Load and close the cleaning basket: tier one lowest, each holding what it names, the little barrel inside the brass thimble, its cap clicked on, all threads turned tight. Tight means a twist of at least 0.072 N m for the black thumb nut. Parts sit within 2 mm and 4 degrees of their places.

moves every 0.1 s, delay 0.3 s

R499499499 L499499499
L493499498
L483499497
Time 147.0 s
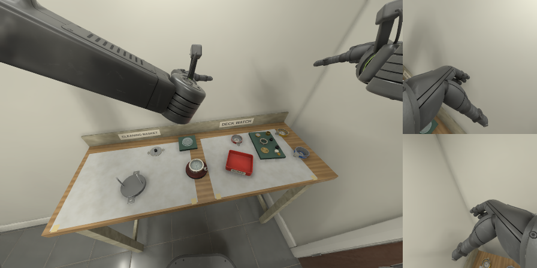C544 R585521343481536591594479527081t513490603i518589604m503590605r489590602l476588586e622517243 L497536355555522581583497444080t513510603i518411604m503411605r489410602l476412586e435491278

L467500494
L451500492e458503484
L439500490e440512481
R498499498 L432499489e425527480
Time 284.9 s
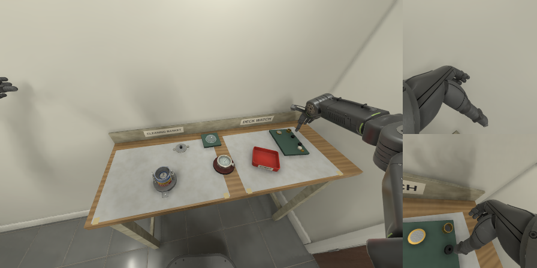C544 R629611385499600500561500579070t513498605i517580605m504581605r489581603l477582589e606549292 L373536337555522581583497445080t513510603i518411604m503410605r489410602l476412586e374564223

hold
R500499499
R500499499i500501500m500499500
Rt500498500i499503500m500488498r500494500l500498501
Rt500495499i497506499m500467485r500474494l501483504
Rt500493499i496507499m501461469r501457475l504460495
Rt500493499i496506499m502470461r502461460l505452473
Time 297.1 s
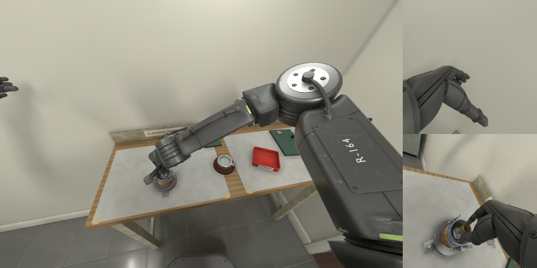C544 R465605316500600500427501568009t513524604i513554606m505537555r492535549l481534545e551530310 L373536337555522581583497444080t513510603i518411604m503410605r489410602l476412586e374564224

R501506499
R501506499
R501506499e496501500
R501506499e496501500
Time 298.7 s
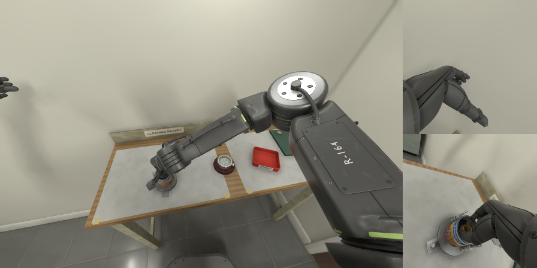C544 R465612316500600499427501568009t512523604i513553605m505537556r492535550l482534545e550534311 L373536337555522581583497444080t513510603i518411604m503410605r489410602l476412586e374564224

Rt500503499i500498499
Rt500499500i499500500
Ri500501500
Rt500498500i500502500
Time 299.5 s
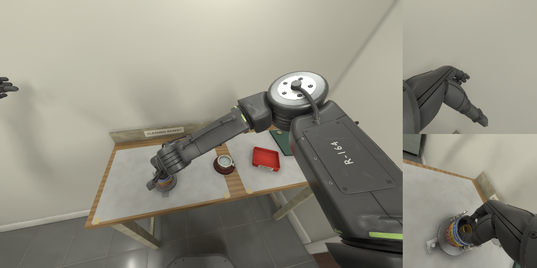C544 R465612316500600499427501568012t511522605i513555605m506537555r492535549l482534545e550534311 L373536337555522581583497444080t513510603i518411604m503410605r489410602l476412586e374564224

R501500499t500495500i500505500
hold
Rt500494501i499506501
Rt500493501
R501499499i499507502
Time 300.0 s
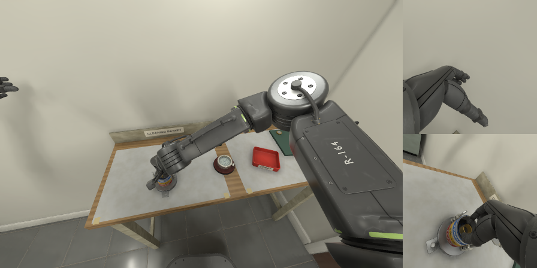C544 R465612316500600500427501568012t512521604i513555604m506537555r492535549l482534545e550534311 L373536337555522581583497444080t513510603i518411604m503410605r489410602l476412586e374564224

R501498499t500492500i499508501
R501493499t500492501
R501487499t500491501i500508501
R502479502
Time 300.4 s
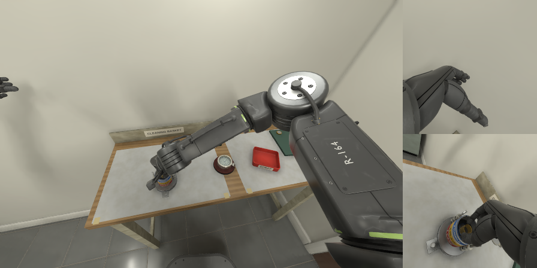C544 R465612316500600499427501568012t512521604i513555604m506537555r492535549l482534545e550534311 L373536337555522581583497444080t513510603i518411604m503410605r489410602l476412586e374564224

R503473506500500501500
R504475514501500501500
R506483524e509490497
R507491527t500499500i499501500m500500502r500500501l500500501e508496499
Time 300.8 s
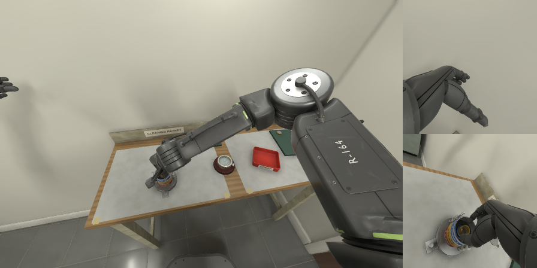C544 R465608316500600499427501568017t512518604i513559605m506537555r492535549l482534545e550532310 L373536337555522581583497444080t513510603i518411604m503410605r489410602l476412586e374564224

R506497524t501505500i500497500m500499504l500499502e506499500
R505499515i500496499m500500505r500500502l501498503e503500500
Rm500500505l501498503
Rt500503500i500499500r500500502
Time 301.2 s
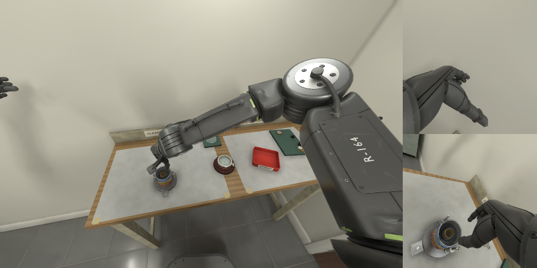C544 R466602323500600500427500568025t512513605i513563606m506537555r492535549l482534545e554528309 L373536337555522581583497444080t513510603i518411604m503410605r489410602l476412586e374564224

hold
Rm500500501r500500502l500500501
hold
hold
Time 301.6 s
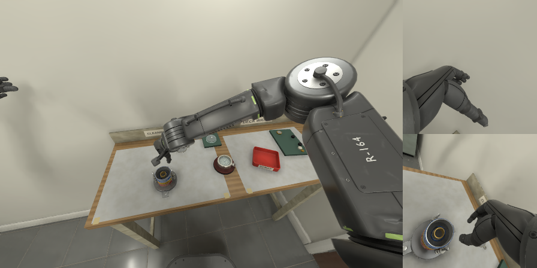C544 R467602327500600500427500568017t513518605i513560605m506537561r492535552l483532548e555527309 L373536337555522581583497444080t513510603i518411604m503410605r489410602l476412586e374564224

R501499499t500496500i500505501
Rt500487501i499515501r500500501
Rt500477500i500523500
Rt500475498i500523497r500499502l500501501
Rt501481497i501515497
Rt500490498
hold
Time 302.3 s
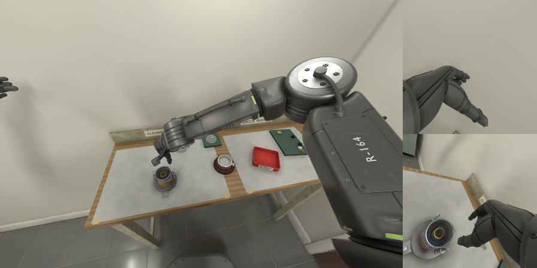C544 R467602327500600500427500568035t512508606i512574607m506537562r492535554l482532549e555527309 L373536337555522581583497444080t513510603i518411604m503410605r489410602l476412586e374564224

hold
R509495500501501501500t500503501i500496501
R518490501502504502500t500508501i500491499
R534484503503508503500t500511498i499489496
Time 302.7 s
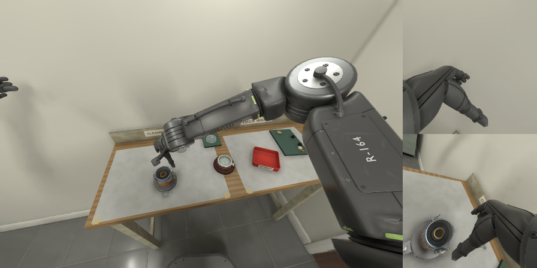C544 R467602327500600500427500568060t513489603i513588604m506537562r492534555l482533550e555527309 L373536337555522581583497444080t513510603i518411604m503410605r489410602l476412586e374564224

R547481505504511504500t500513492i500488489
R558483506506514505500t500511488i500489488e554493489
R565487506507517505500t501509488i501490491e558498486
R568491507508519506500t501511493i501490496e559503483
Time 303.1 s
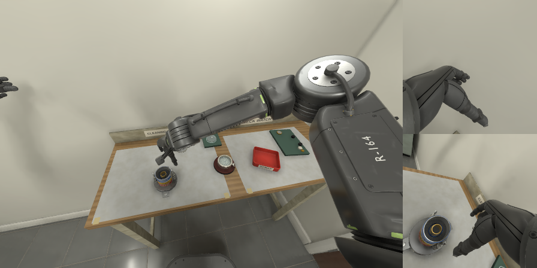C544 R472599327498600502430497571048t512497604i513579604m506537562r492534555l482533550e560526308 L373536337555522581583497444080t513510603i518411604m503410605r489410602l476412586e375564224

R569495507509520506500t501511497i501491499e559509480
R568497507509520506500t501510499i501495500e556511477
R567499506509521505500t500503499i500495500
R565500506508522504500i500496500
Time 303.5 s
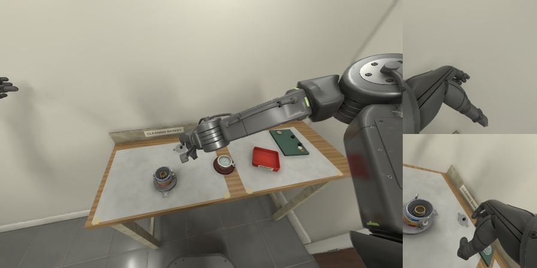C544 R492594330493599510444487582028t513510592i513566592m506537562r492534555l482533550e579525304 L373536337555522581583497444080t513510603i518411604m503410605r489410602l476412586e374564224

R564501506508522504500i500497500
R564501507506523503500t500501500e540515472
R565501507504523502500t500504500e538512469
R565500508502524501500e533509469
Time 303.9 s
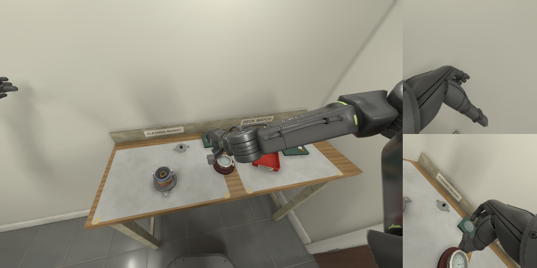C544 R513593333490597523466475591017t514518590i514558592m506537562r492534555l482533550e597530296 L373536337555522581583497444080t513510603i518411604m503410605r489410602l476412586e374564224

R564500508501524501500t500502500i500497499e529510469
R564500508500524501500i500499500e528510468
R564501508500524501500t500501499i500498499e526511468
R565501508500524501500t501501500i500501500e522512469
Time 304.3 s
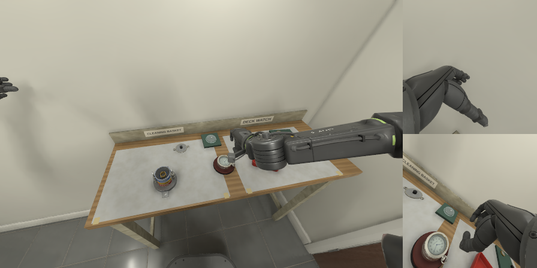C544 R534594336493595530491469595014t514520590i514557592m506537562r492534555l482533550e611535286 L373536337555522581583497444080t513510603i518411604m503410605r489410602l476412586e374564224

R565501508500524501500e521512469
R565500508498524502500e518511470
R564500509497524502500e513509475
R564501509495523503500e511508477
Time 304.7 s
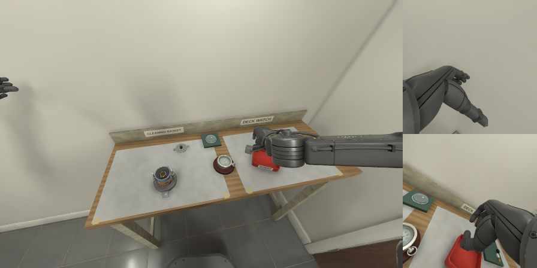C544 R555594339500595531517469594012t514522590i514555591m506537562r492534555l482533550e620539275 L373536337555522581583497444080t513510603i518411604m503410605r489410602l476412586e374564224

R564502509493522503500
R564504509491522504500
R564506509491521504500
R565510510490521504500
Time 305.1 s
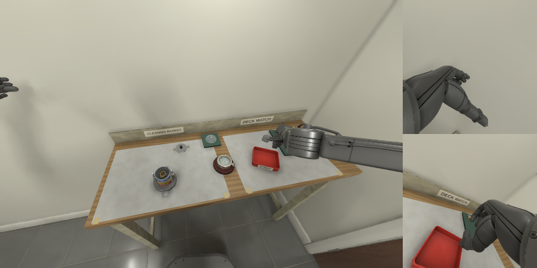C544 R577594342505596528542473586012t515522590i514556591m506537562r492534555l482533550e625542266 L373536337555522581583497444080t513510603i518411604m503410605r489410602l476412586e374564224

R566515510490520505500
R565520510490520505500e499500503
R562525509491519505500e497499508
R556529508493516504500
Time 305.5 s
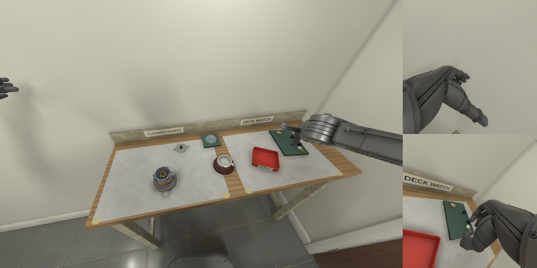C544 R598596345505598516563484576012t515522590i514556591m506537562r492534555l482533550e627545261 L373536337555522581583497444080t513510603i518411604m503410605r489410602l476412586e374564224

R548530506494514503500
R536526504496510502500
R524519503497507501500
R512511501
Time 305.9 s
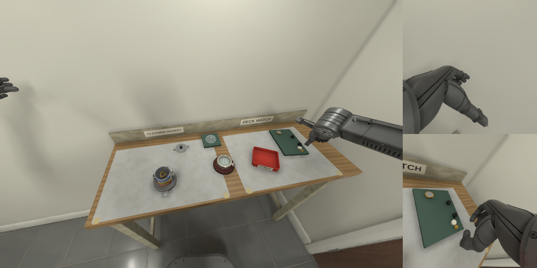C544 R618604348501600505579496561012t515522590i514556591m506537562r492534555l482533550e626545262 L373536337555522581583497444080t513510603i518411604m503410605r489410602l476412586e374564224

R505505500
hold
hold
hold
